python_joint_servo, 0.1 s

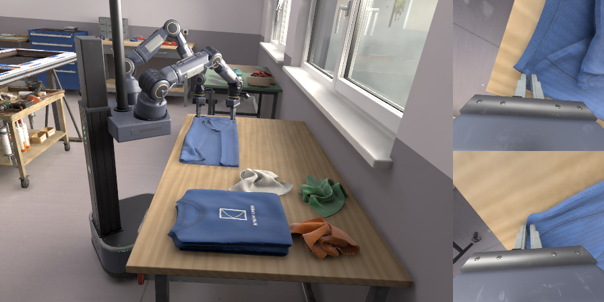R joints -13 75 -1 51 -24 62 82, 622 -64 816, -2 -6 -100, -83 -55 5, 7. L joints -20 56 -5 99 -22 34 24, 448 57 816, -4 -4 -100, -22 -97 4, 10. Torso joints 541. Base. Camera -484 -1548 1421, 54 74 -41, 82 -56 7
right.servo_j([-0.223, 1.314, -0.021, 0.896, -0.425, 1.079, 1.438])
right.gripper.move(0.007)
left.servo_j([-0.344, 0.983, -0.095, 1.736, -0.388, 0.585, 0.412])
left.gripper.move(0.010)
torso.move(0.541)
base.move(0.000, 0.000, 0.000)

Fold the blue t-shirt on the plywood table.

right.servo_j([-0.221, 1.306, -0.023, 0.916, -0.426, 1.068, 1.441])
right.gripper.move(0.005)
left.servo_j([-0.345, 0.990, -0.094, 1.736, -0.386, 0.582, 0.414])
left.gripper.move(0.005)
